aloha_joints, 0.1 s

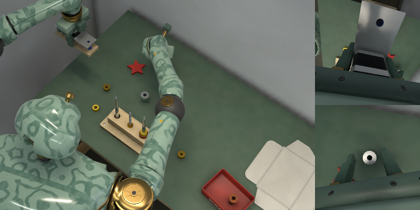R joints 97 7 -106 39 -114 57 20, 767 -115 75, 54 5 -84, 10 -99 1, 51. L joints 111 21 -87 64 138 -124 -23, 613 152 235, 0 0 -100, 94 -33 0, 48. Torso joints 261. Base. Camera -310 -382 1578, 49 12 -86, 31 -95 4
[1.930, 0.366, -1.513, 1.113, 2.415, -2.163, -0.395, 0.43, 1.700, 0.115, -1.852, 0.685, -1.983, 0.995, 0.344, 0.46, 0.261, 0.000, 0.000, 0.000]

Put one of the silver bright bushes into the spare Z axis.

[1.933, 0.366, -1.513, 1.114, 2.418, -2.166, -0.393, 0.34, 1.703, 0.125, -1.855, 0.706, -1.989, 0.994, 0.358, 0.46, 0.261, 0.000, 0.000, 0.000]
